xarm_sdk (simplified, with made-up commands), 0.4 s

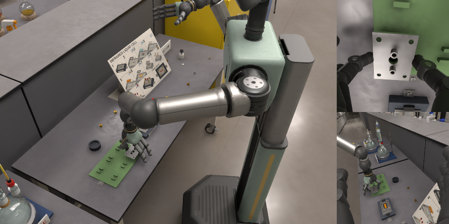R 401 -340 495, 66 74 -7, 74 -67 -5, 126, tips 0 -75 145, 23 74 147, 0 74 147, -23 74 147. L 519 103 35, 0 0 -100, 92 -39 0, 51, tips 0 36 145, 23 -78 145, 0 -33 146, -23 -78 145. Base. Camera 284 1030 1146, 6 -74 -67, -100 -8 0
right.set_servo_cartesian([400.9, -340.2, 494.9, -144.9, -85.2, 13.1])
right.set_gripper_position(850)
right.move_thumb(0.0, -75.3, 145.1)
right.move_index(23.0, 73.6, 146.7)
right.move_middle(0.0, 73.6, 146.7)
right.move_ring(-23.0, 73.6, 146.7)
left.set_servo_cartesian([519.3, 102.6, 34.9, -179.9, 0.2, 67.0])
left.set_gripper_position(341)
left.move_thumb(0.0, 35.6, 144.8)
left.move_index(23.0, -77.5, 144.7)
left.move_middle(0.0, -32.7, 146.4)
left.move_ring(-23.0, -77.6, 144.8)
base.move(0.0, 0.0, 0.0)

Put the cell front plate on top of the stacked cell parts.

right.set_servo_cartesian([401.0, -340.1, 494.9, -145.9, -85.2, 14.0])
left.set_servo_cartesian([519.1, 102.2, 42.3, -179.8, 0.2, 66.9])
left.set_gripper_position(241)
left.move_thumb(0.0, 24.2, 142.0)
left.move_index(23.0, -77.6, 144.6)
left.move_middle(0.0, -16.1, 142.3)
left.move_ring(-23.0, -77.7, 144.7)
base.move(0.1, 0.1, 0.0)
